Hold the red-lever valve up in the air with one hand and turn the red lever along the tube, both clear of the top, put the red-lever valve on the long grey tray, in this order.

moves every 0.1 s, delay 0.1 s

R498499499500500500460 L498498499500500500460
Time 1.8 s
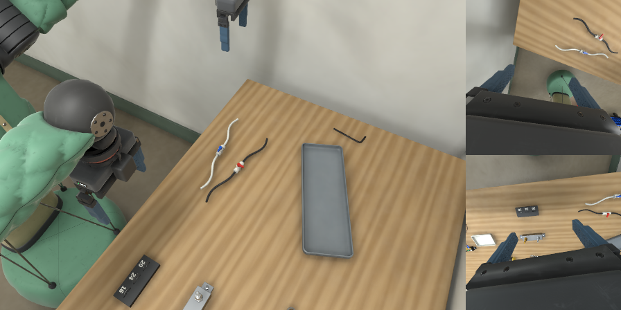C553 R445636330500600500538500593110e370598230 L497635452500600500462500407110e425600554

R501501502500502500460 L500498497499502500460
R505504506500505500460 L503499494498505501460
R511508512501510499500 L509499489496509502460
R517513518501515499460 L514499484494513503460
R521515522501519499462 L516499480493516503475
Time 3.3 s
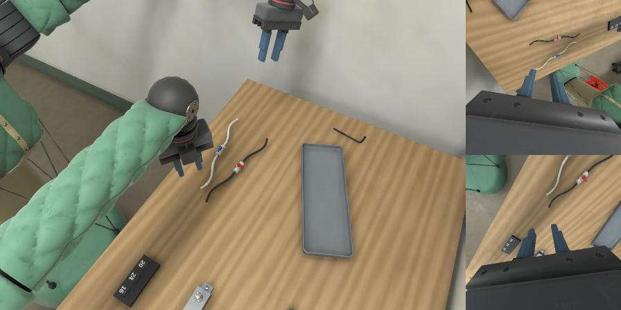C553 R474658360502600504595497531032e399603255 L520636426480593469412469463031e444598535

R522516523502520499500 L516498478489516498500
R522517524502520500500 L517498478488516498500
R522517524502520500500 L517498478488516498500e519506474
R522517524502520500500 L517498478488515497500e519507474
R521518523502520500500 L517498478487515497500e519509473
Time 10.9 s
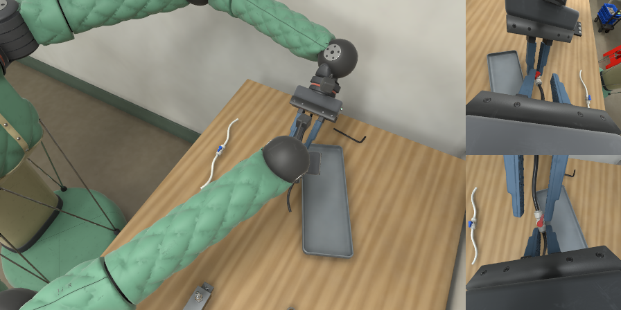C553 R536666370529579553595481476013e413632272 L533657375460564434415501552031e466622503

L494499499
hold
hold
hold
hold
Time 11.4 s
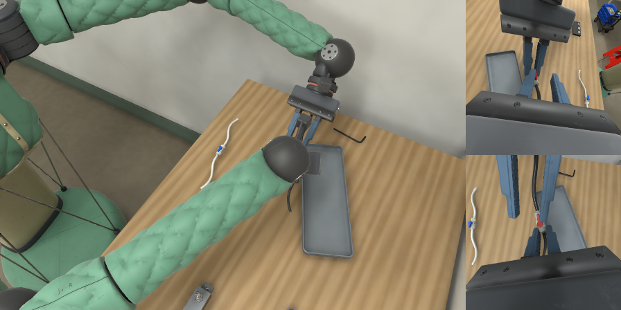C553 R536666370529579553595481476013e413632272 L532657375460564434415501552031e466621504

hold
L500496502
R500498499 L503492506
R504501497498500502500 L508485513
R508505495494499503500 L512479519
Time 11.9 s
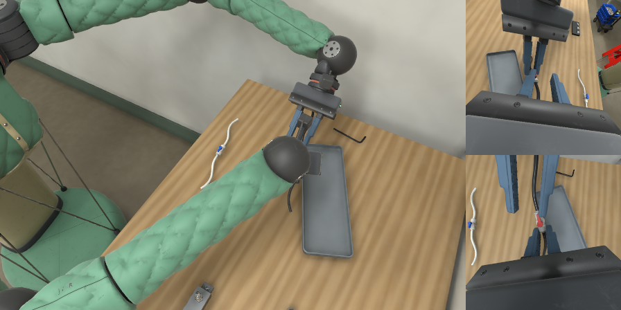C553 R537667369529580553595482476013e414632273 L534654378460564434415500553031e466620504

R515510492490498505500 L514474525e501494496
R521515489486498507500 L514472527e501493496
R523520488484498509500 L511476522e502495494
R521523488483498509500 L507485514e503498491
R518527487483497509500 L503491506
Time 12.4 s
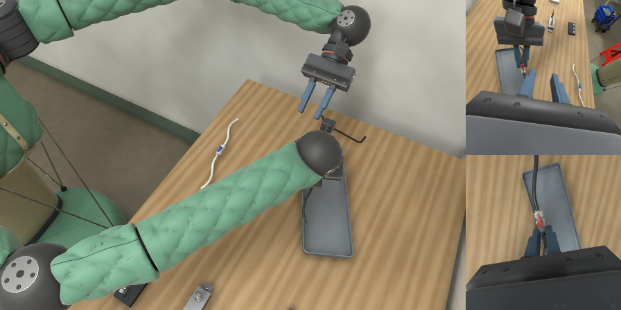C553 R548676364515593533598490483013e423627293 L541644390459564434415500553031e464616506

R513530488483497510500 L500495501500500500500
R507534491485497509500
R502536494487498507500
R498533495492499504500
R497526497
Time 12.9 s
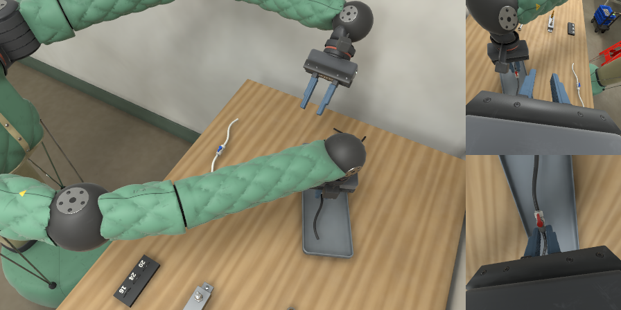C553 R553693361501599512599500489013e429630318 L541643390459563434415500553031e464616506

R497518498499500500500
R496510499
R496504500
L498498500
hold
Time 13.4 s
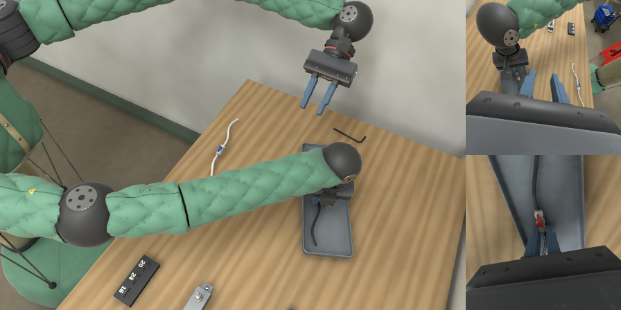C553 R553699360501599511599501489013e429633320 L541643390459564434415500553031e464616507

hold
R497498500
hold
hold
R496498499 L498498499
hold
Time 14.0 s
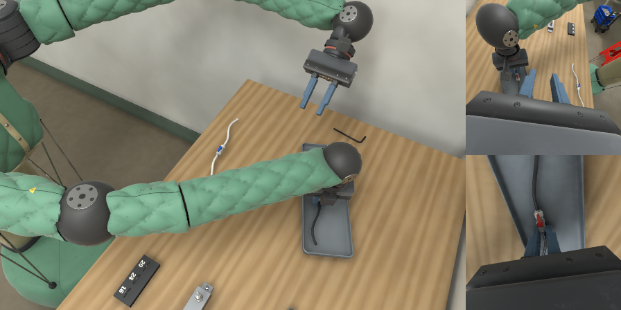C553 R553699361501599511599501489013e429633320 L541643390459564434415500553031e464616506

hold
L499498499
hold
R497498500500500500515
hold
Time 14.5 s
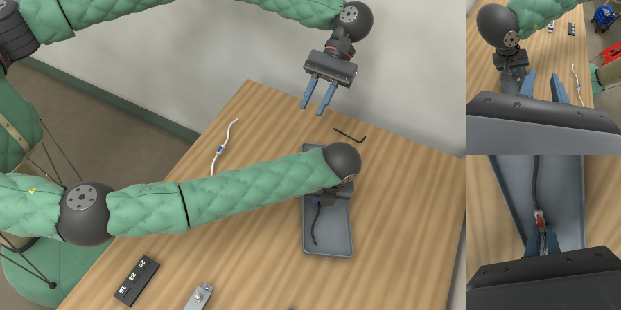C553 R553699360501599511599501489013e429633320 L541643390459564434415500553031e464616506

hold
hold
R496494499
R496487499
R497474499
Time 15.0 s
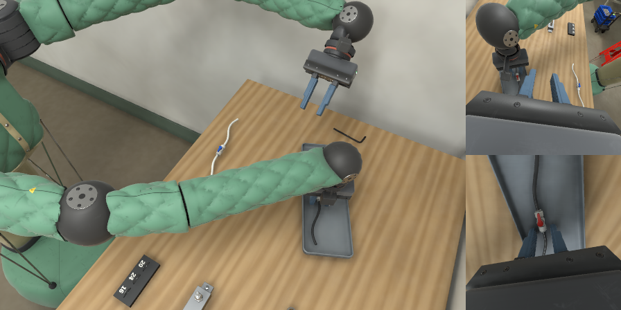C553 R553697360501599511599501489028e429632320 L541643390459564434415500553031e464616506

R497461500
R496452499
R496450499
R497457499
R497468500
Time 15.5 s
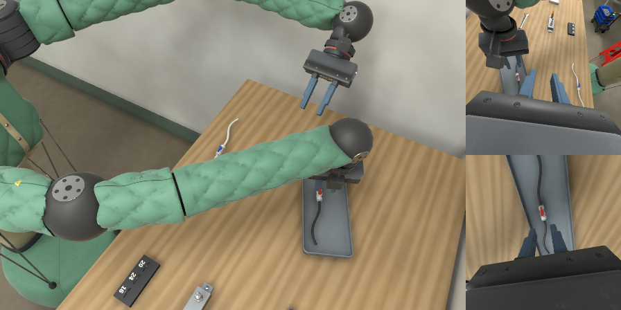C553 R553676360501599511599500489028e429621319 L541643390459564434415500553031e464616506

R497482500
R497492499
hold
R496498499
hold
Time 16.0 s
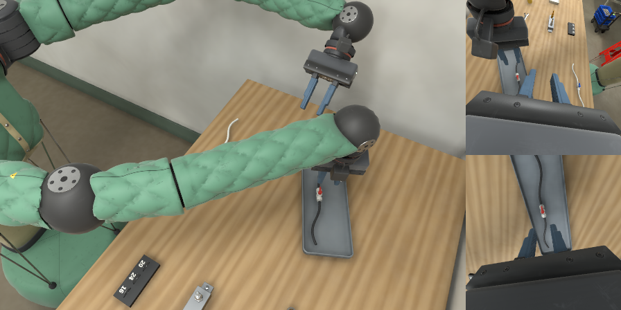C553 R553672360500599511599501489028e429619319 L541643390459564434415500553031e464616506

hold
hold
hold
hold
hold
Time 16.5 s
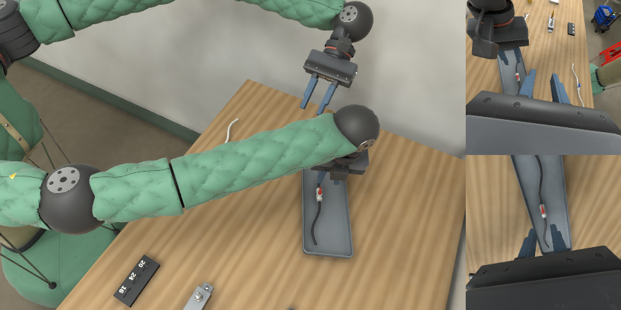C553 R553672360501599511599501489028e429619319 L541643390459564434415500553031e464616506

hold
hold
hold
hold
hold
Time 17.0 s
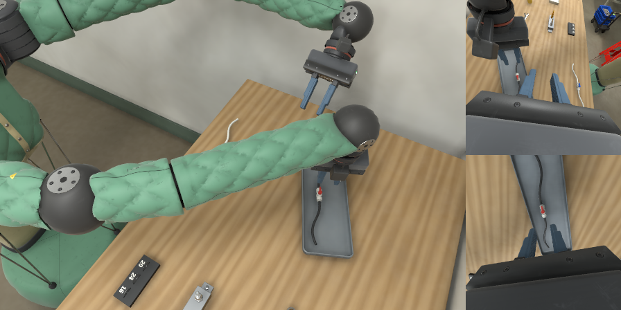C553 R553672360501599511599501489028e429619319 L541643390459564434415500553031e464616506

done
